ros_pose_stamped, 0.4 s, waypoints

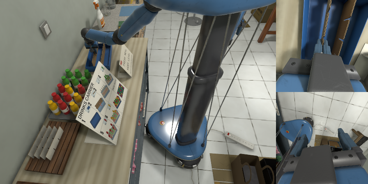R 321 -495 929, 0 0 -100, 0 -100 0, 94. L 554 585 878, 30 -7 -95, -22 -97 0, 6. Base. Camera -722 480 1761, 64 -11 -76, -25 -97 -7
right_pose: {position: {x: 0.3206, y: -0.4945, z: 0.9291}, orientation: {x: 1.000, y: 0.000, z: -0.001, w: 0.000}}
right_gripper: {position: 0.0940}
left_pose: {position: {x: 0.5544, y: 0.5852, z: 0.8776}, orientation: {x: 0.982, y: -0.111, z: 0.153, w: 0.016}}
left_gripper: {position: 0.0063}
base: {forward: 0.0000, left: 0.0000, turn_left: 0.000}

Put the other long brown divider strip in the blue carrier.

right_pose: {position: {x: 0.3208, y: -0.4945, z: 0.9290}, orientation: {x: 1.000, y: 0.000, z: -0.001, w: 0.000}}
left_pose: {position: {x: 0.5545, y: 0.5853, z: 0.8562}, orientation: {x: 0.982, y: -0.111, z: 0.154, w: 0.016}}
left_gripper: {position: 0.0173}
